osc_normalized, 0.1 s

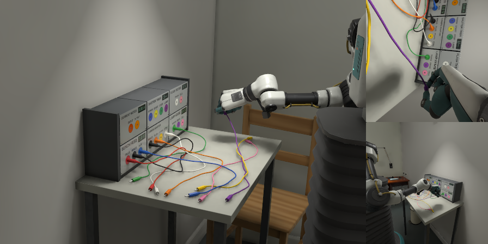R 446 -487 109, 37 -68 -63, 88 48 0, 1, tips 17 35 106, 18 57 108, 6 45 63, -10 43 56, -21 42 51. Base. Camera 341 1275 621, 14 -94 -30, -99 -16 2

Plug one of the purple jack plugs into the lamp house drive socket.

[0.092, 0.020, -0.002, -0.010, -0.002, 0.108, 1.00, 0.000, 0.000, 0.000, 0.000, 0.000, 0.000, 0.000, 0.000, 0.000, 0.000, 0.000, 0.000, 0.000, 0.000, 0.000, 0.000, 0.000, 0.000]
